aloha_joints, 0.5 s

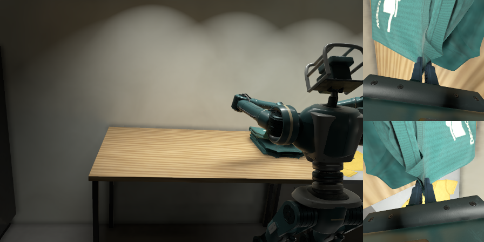R joints 114 45 -124 110 -109 57 -16, 535 -216 133, 48 -2 -87, 87 -5 49, 7. L joints 96 17 -100 93 -114 73 -12, 547 12 132, 48 -3 -87, -87 5 -49, 7. Torso joints 399. Base. Camera -1154 886 695, 95 -17 -28, -16 -99 7
[1.669, 0.297, -1.754, 1.624, -1.985, 1.273, -0.203, 0.06, 1.994, 0.789, -2.172, 1.913, -1.899, 1.002, -0.278, 0.06, 0.399, 0.000, 0.000, 0.000]

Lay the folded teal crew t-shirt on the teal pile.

[1.660, 0.305, -1.762, 1.652, -2.000, 1.273, -0.178, 0.05, 1.985, 0.789, -2.178, 1.929, -1.916, 1.006, -0.258, 0.05, 0.399, 0.000, 0.000, 0.000]
